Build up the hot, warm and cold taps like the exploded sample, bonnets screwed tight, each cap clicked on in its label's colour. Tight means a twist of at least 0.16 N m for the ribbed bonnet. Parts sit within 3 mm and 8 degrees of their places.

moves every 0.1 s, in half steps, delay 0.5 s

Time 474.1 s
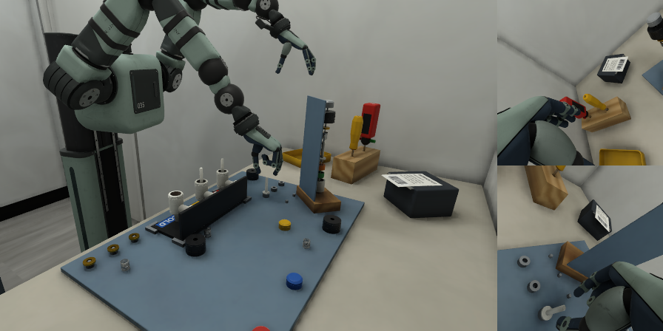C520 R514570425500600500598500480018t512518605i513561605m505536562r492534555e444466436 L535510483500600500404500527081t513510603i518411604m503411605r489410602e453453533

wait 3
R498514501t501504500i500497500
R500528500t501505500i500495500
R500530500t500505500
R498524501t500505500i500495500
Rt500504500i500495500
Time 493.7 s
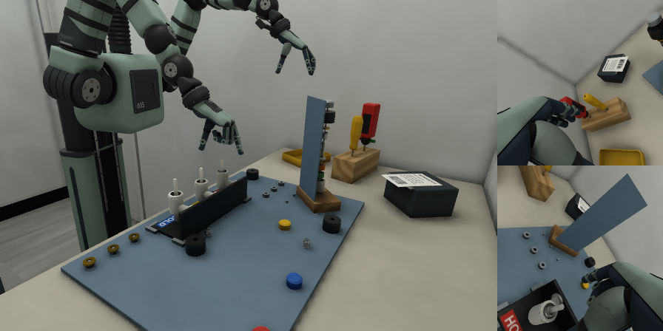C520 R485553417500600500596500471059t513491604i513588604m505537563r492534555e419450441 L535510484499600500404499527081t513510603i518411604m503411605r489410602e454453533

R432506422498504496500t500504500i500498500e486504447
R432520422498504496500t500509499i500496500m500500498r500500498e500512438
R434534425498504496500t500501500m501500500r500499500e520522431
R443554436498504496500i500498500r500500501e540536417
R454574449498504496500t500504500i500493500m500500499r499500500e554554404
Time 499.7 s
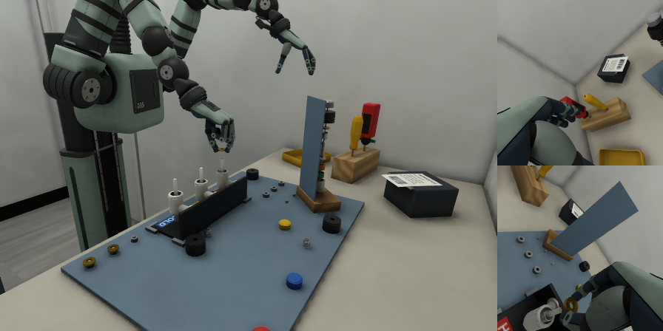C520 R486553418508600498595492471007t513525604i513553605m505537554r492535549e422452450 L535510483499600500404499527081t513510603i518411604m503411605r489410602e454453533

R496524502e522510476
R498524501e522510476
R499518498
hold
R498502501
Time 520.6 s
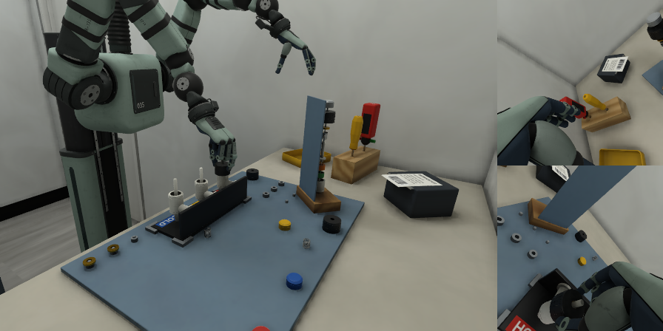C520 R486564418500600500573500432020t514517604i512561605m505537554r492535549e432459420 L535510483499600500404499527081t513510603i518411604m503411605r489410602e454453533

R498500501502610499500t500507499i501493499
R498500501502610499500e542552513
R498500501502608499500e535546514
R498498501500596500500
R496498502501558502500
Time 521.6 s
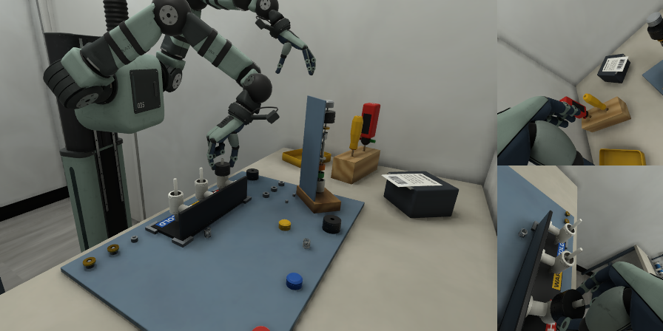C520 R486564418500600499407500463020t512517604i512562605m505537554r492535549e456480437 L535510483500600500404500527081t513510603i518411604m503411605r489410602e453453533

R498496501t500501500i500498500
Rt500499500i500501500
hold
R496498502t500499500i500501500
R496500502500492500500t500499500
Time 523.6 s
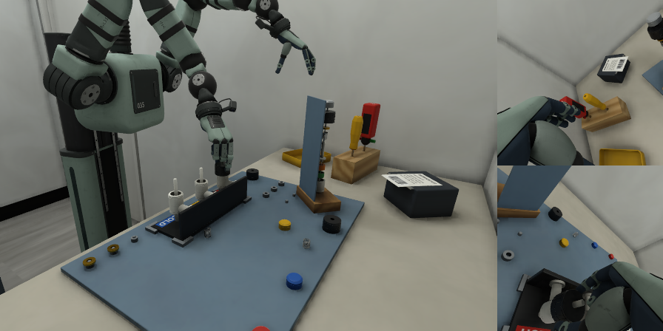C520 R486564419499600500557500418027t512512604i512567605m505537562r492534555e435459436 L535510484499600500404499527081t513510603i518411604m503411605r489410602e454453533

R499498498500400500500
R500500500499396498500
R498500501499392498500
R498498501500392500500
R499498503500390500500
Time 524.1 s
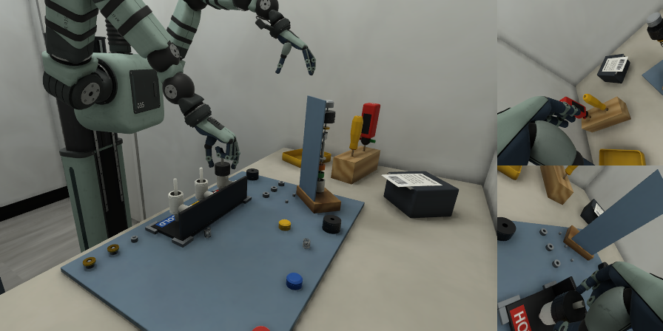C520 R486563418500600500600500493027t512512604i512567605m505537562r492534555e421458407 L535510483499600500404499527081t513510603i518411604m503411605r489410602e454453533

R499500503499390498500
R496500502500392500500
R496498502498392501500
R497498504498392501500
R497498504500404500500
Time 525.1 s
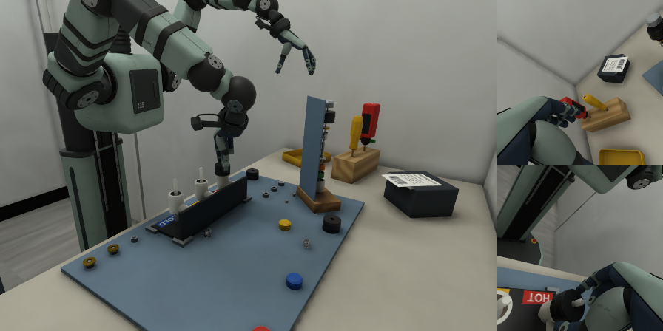C520 R486564418501600500463500593027t512512604i512567605m505537562r492534555e437474398 L535510483500600500404500527081t513510603i518411604m503411605r489410602e454453533

hold
Rt500502500i500497500
Rt500505500i500495500
R496500502i500495500
Rt500504500i500496500
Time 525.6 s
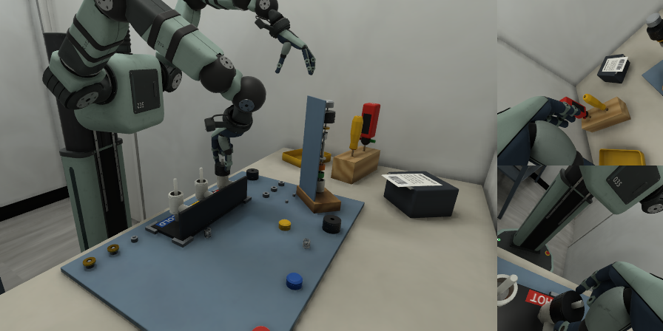C520 R486564418500600500450499586027t512512604i512567605m505537562r492534555e441476402 L535510483500600500404500527081t513510603i518411604m503411605r489410602e453453533

Rt501503500i501496500
Rt501506499i501493499m500500497r500500497
hold
R498500501t501508499i501493499
R498500501499514498500m500500497r500500498
R498500501499554498500r500500498
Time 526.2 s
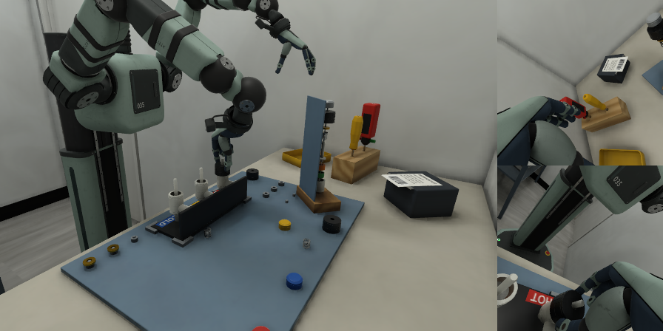C520 R486564418500600500450500587021t512516604i513562605m505537562r492534555e441476402 L535510483499600500404499527081t513510603i518411604m503411605r489410602e453453533

R498500501500592500500m500500497r500500498
R498498501500608500500e425488440
R498500501500608500500m500500498r500501498
R498500501500608500500
R499500503500608500500
R499500503500608500500
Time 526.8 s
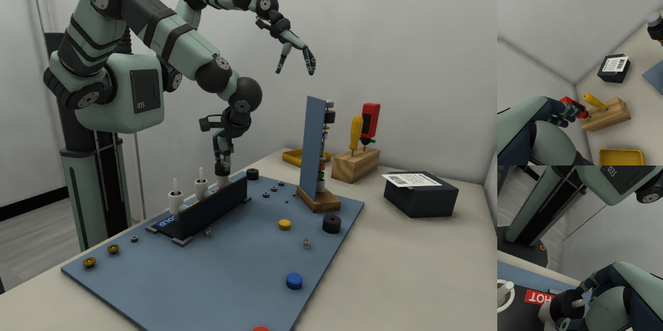C520 R486564418500600500466500594020t512516604i513561605m505537558r492534551e438475399 L535510484499600500404499527081t513510603i518411604m503411605r489410602e453453533

R499500503500608500500
R499500503500610500500
R499500503498608501500t503507499m500501499r499501499e526468554
R499500503498598501500e542482551
R499500503498592501500e558484566
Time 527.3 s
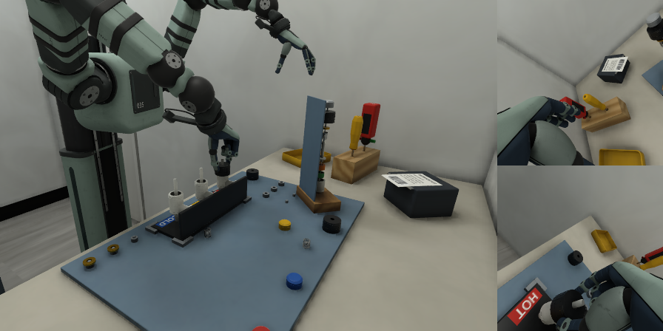C520 R486564418499600500563501578020t511517604i513561606m505537555r492535549e418470388 L535510483499600500404499527081t513510603i518411604m503411605r489410602e454453533

R499500503498590501500
R499500503498592501500
R499500503498594501500
R499500503499602498500
R501500502499608498500
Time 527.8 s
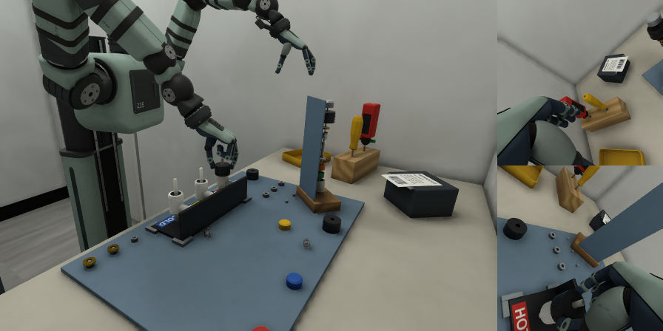C520 R486564418500600500599500490020t512517604i513562606m505538554r491536548e419463398 L535510483499600500404499527081t513510603i518411604m503411605r489410602e454453533

R501500502500610500500
R499500503500608500500
R498500501502610499500
R498500501502610499500
R498500501503608501500
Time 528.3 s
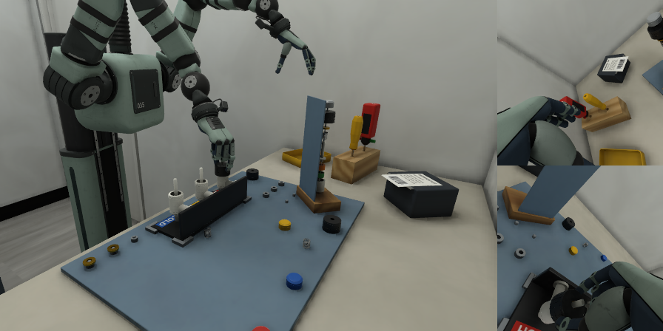C520 R486564418500600500556500417020t513517604i513562606m505538554r491536548e435460426 L535510484500600500404500527081t513510603i518411604m503411605r489410602e454453533

R498500501503608501500e541554512
R498500501502608499500e534546511
R498500501500590500500
R498500501500548500500
hold
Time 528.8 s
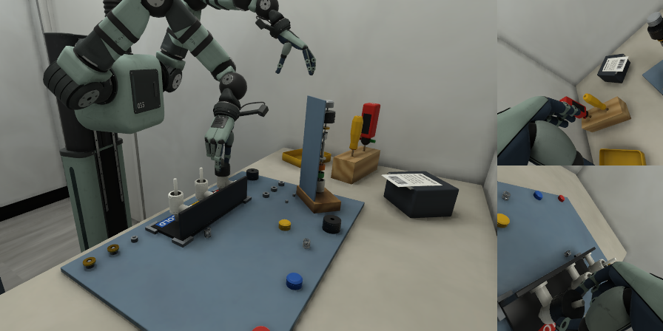C520 R486564418500600500457500410020t512517604i513562606m505538554r491536548e449471436 L535510483500600500404499527081t513510603i518411604m503411605r489410602e454453533

hold
R498498501t502505500i500493499
Rt501502500i500497500
Rt499500500i500501500
Rt499499500
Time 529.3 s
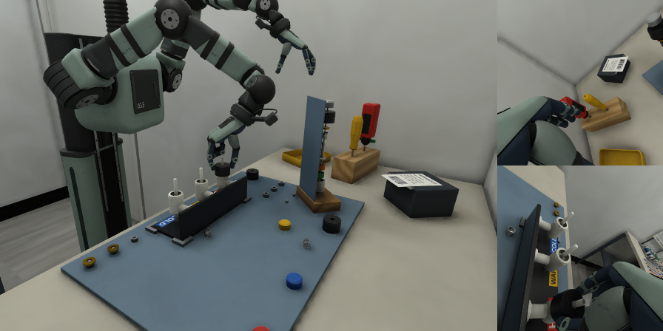C520 R486565418500600499404500471020t513517604i513562606m505538554r491536548e456481436 L535510483500600500404499527081t513510603i518411604m503411605r489410602e453453533

Rt500499500
R496498502500494500500t500498500i500501500
R496498500500456500500t500497500i500502500
R497498499500416500500t500496500i500504500
R496498502500400500500i500503500m500499502r500499502
R496498502499396498500i500501500m500499505r500499504
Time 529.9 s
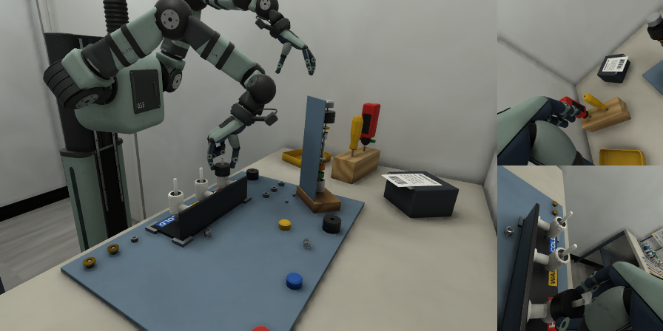C520 R486564418500600500404500471022t513516605i513564606m505538554r491536548e456481436 L535510483499600500404499527081t513510603i518411604m503411605r489410602e453453533

R497498499499396498500m500499506r500499505
R499500498500398500500m500500505r500499504
R500500500500396500500i499500500m500500503r501499503
R500498500499396498500m500500502r501499502
R498498501499396498500
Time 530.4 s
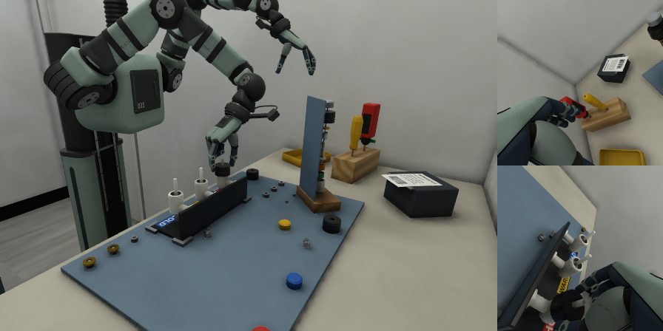C520 R486564418500600500432500427027t512513605i513567606m505537554r491536548e451474440 L535510484499600500404499527081t513510603i518411604m503411605r489410602e453453533

R497498499500396500500r500500501
R499498498502398499500
R499498498502400499500
R497500499501404497500
R497500499499410498500
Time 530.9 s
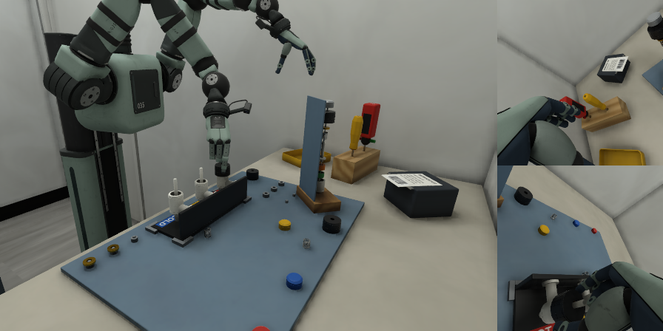C520 R487564418499600500524500403027t513512605i513567606m505536561r492534554e439461439 L535510484499600500404499527081t513510603i518411604m503411605r489410602e454453533

R498498501499410498500
R500498500500406500500
R498498501500402500500
R498500501499398498500
R498500501499396498500
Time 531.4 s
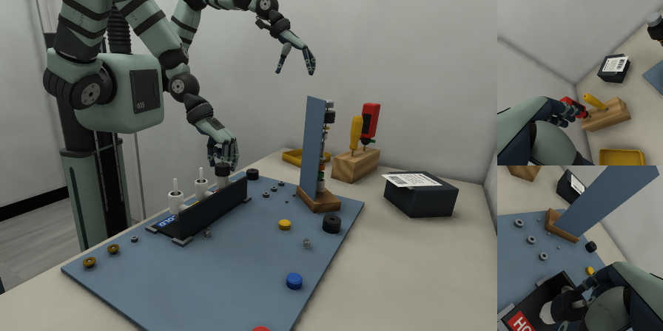C520 R486564418500600501593500462027t513512605i512567606m505536562r492534555e426457415 L535510483499600500404499527081t513510603i518411604m503411605r489410602e454453533

R498498501499394498500
R499498503499394498500
R499500503500394500500
R497500504498394501500
R497498504498396501500
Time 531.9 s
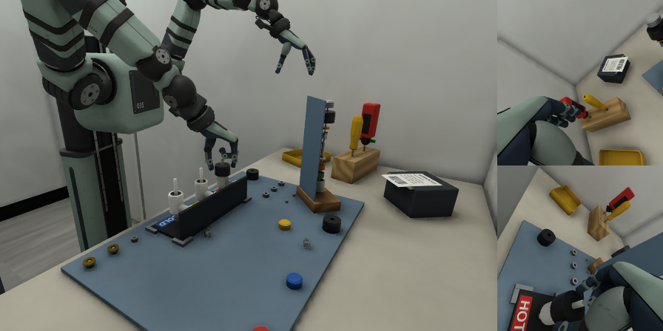C520 R486564418500600500588500548027t513512605i512567606m505536562r492534555e415467390 L535510483500600500404500527081t513510603i518411604m503411605r489410602e454453533

R497498504500412500500
R496498502501454502500
hold
hold
hold
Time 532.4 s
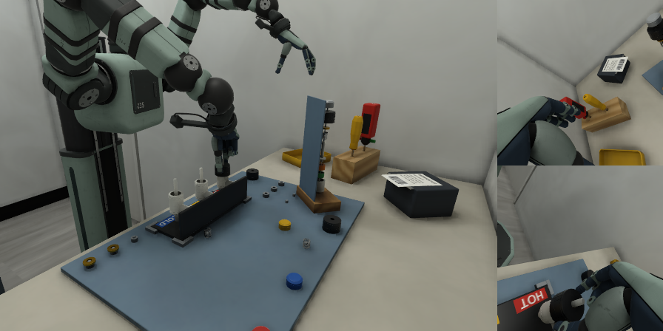C520 R486564418501600500507500600027t513512605i512567606m505536562r492534555e429473393 L535510483500600500404500527081t513510603i518411604m503411605r489410602e454453533

R499500503
hold
hold
hold
R497500504t500501500i500498500
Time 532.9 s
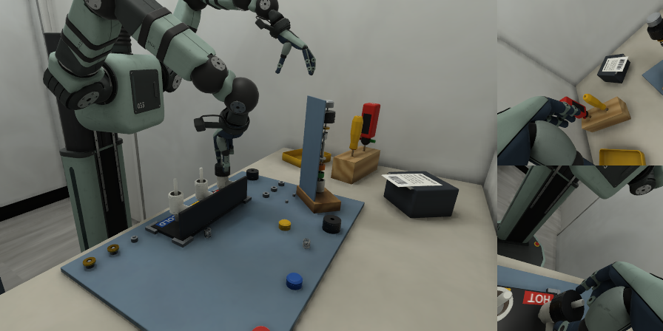C520 R486564418500600500467500594027t513512605i512567606m505536562r492534555e438475399 L535510483500600500404500527081t513510603i518411604m503411605r489410602e453453533

Rt500505500i500495500
R499500503i500494500
R498500501t500505500
Rt500503499i500496499
Rt500506499i501493498m500500498r500500498
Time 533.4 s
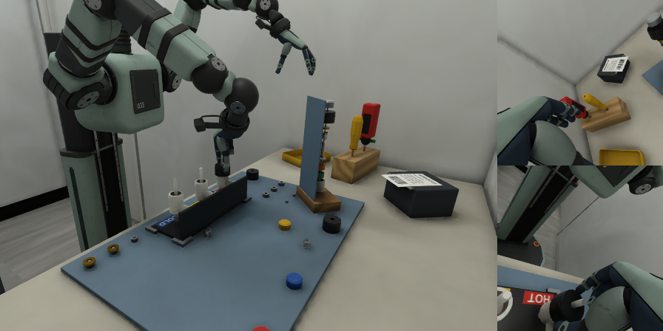C520 R486565418500600500467500595027t513512605i512567606m505536562r492534555e438475399 L535510483499600500404499527081t513510603i518411604m503411605r489410602e453453533

Rm500500497
R499498503499506498500t501508499i501492499r500500497
R498498501499544498500i501493499m500500497
R498498501500584500500r500500498
R498498501500602500500m500500497r500500498
R498498501500604500500
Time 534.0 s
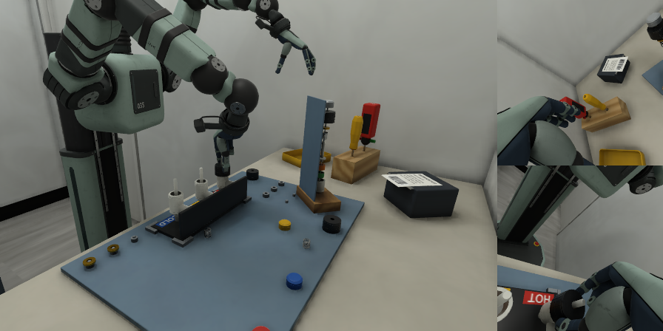C520 R486565418500600500467500595020t512516604i513561605m505536561r492534554e438475399 L535510483499600500404499527081t513510603i518411604m503411605r489410602e453453533

R497498504500606500500m500500498r500500498e436486473
R499498503500606500500
R499498503500606500500
R497500504500604500500t503507499m500501499r500501499
R497500504500602500500
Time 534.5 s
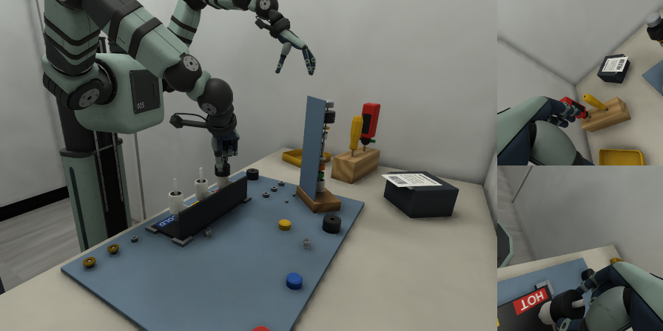C520 R486565418500600500529500596020t512516604i513561605m505537557r492534551e427472392 L535510483500600500404499527081t513510603i518411604m503411605r489410602e453453533

R497500504498600501500e534472553
R500500504498596501500e549486552
R499498503498592501500
R499498503498590501500e572478614
R500500504498596501500
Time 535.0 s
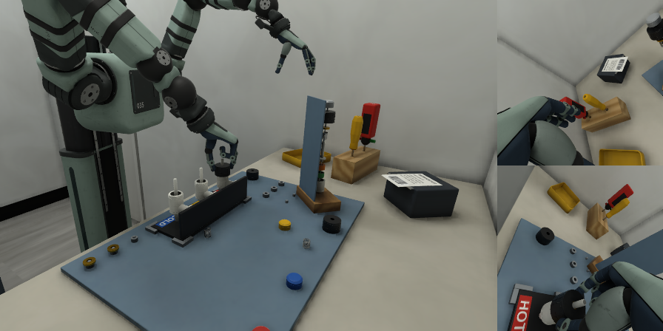C520 R486565418500600500596500528020t512516604i513561605m505537555r492535549e416466391 L535510483499600500404499527081t513510603i518411604m503411605r489410602e454453533

R500498504500602500500
R500498504500606500500
R500500504498606501500
R499498503498608501500
R500498504500592500500
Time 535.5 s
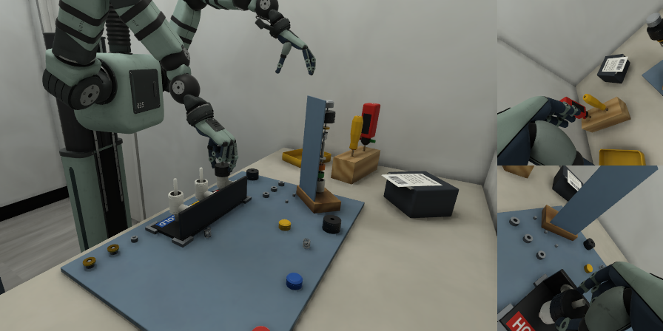C520 R486565418500600500583501444020t513516604i513561605m505538554r492535549e428460412 L535510483500600500404500527081t513510603i518411604m503411605r489410602e454453533

R500500504500550500500
hold
R499498503502502499500t504506499i500492499r500501499
hold
hold
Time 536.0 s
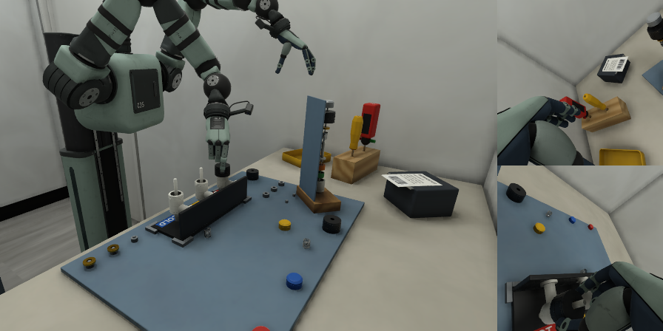C520 R486565418500600500500500400020t512516604i513561605m505538554r492535549e443465434 L535510483500600500404499527081t513510603i518411604m503411605r489410602e454453533

Rt502508499i501489498
R499498503500502500500t503514497i503483496r500500501
R499498503500506500500t503519495i504478494r499500500
R499500503500516500500t503519495m500500499
R501500502501550502500t503520495i503478493r500500499
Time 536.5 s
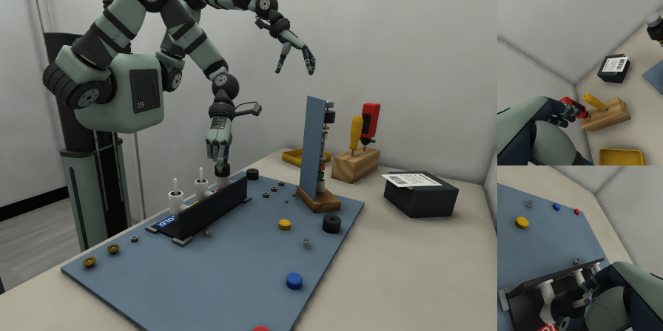C520 R486565418500600500486500401020t513517604i512562605m505538554r492536548e445467435 L535510483500600500404500527081t513510603i518411604m503411605r489410602e454453533

R501498502503586501500m500500499
R499500503502602499500
R497500504502598499500t507520495e534546511
R497498504503564501500
Rt510520495m500500499
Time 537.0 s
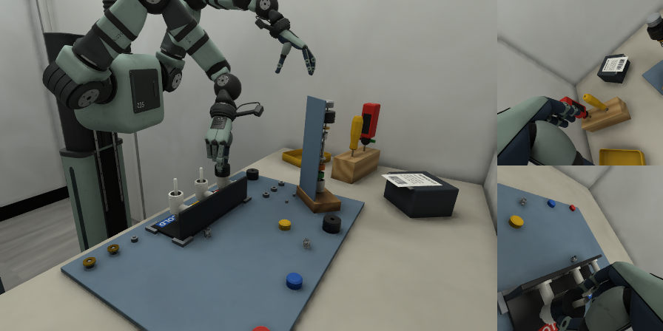C520 R486565418500600499469499405019t512518604i514561606m505538554r491536548e448470436 L535510483500600500404500527081t513510603i518411604m503411605r489410602e454453533

R497498504500504500500
hold
R499498503500506500500t510520495i500479494
R499500503502530499500
R497500504502548499500t511520494e514520498
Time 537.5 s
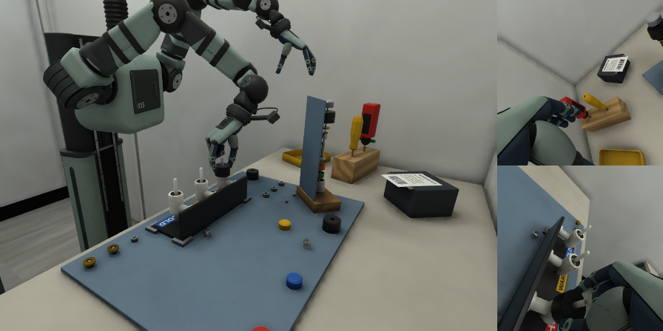C520 R486565418500600500418500443018t509519604i515561605m505538553r492536547e454478437 L535510483500600500404499527081t513510603i518411604m503411605r489410602e453453533

R499498503503536501500
R499498503501516502500
hold
hold
R497498504502510499500
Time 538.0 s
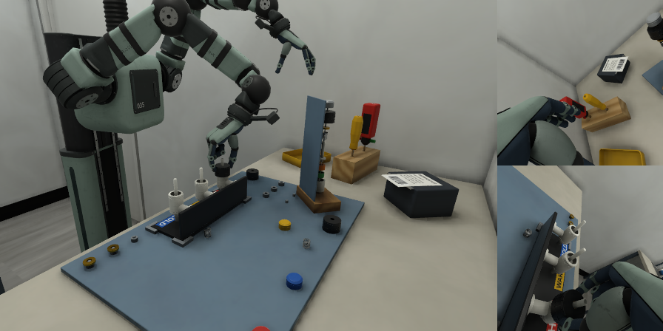C520 R486565418500600500410500456018t510519604i513561605m505537552r492536547e455480437 L535510483500600500404500527081t513510603i518411604m503411605r489410602e454453533

R497500504502518499500t511520495i502479494
R499500503502516499500
hold
hold
hold
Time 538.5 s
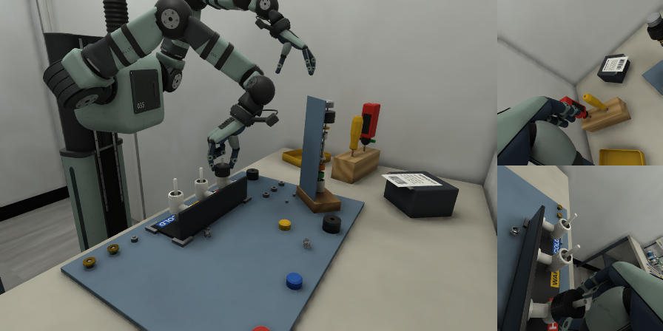C520 R486565418500600499406499466018t510519604i513561605m505537552r492536547e456481437 L535510483499600500404499527081t513510603i518411604m503411605r489410602e453453533

Rt506515496i502484496
R496502497t502505499i501495499
Rt500499500i500501500
hold
R499502498t501499500
R497498499i500499500
R497478499t501497500i500502500
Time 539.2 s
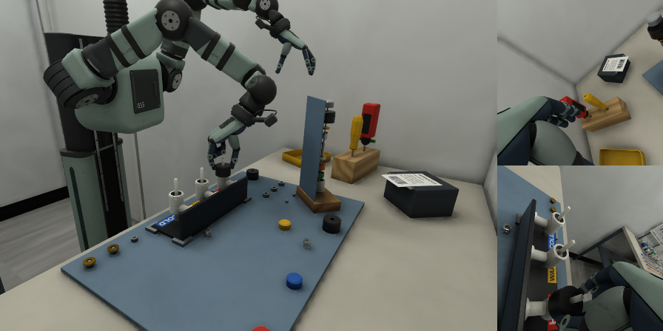C520 R486565418500600500403500474017t514519604i512560605m505537552r492536547e457482436 L535510484499600500404499527081t513510603i518411604m503411605r489410602e454453533

R497458495t501493500i501505500m500499503r500499502
R503460465497498499500t500491500i501509500m500500505r500499504
R511476430497492499500t499494500i501505500m500500505r500499504
R515496411495480498500m500500505r500499505
R515510405492470497500m500500505r500499504
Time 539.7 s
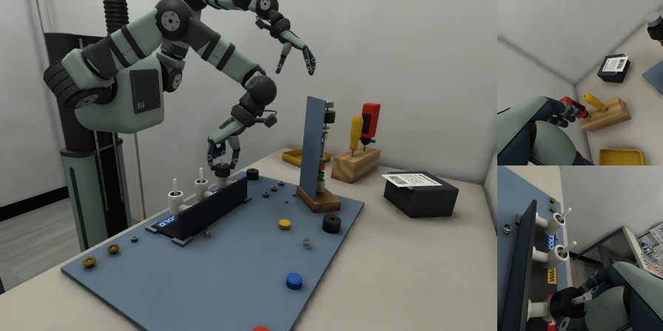C520 R486565418500600500403500474021t513517604i511563605m505537552r492536547e457482436 L535510483499600500404499527081t513510603i518411604m503411605r489410602e454453533

R515518405489464496500
R515520406488462494500r500500502
R515522409489464492500m500500501
R514524407489464492500e498504463
R514526407489462492500
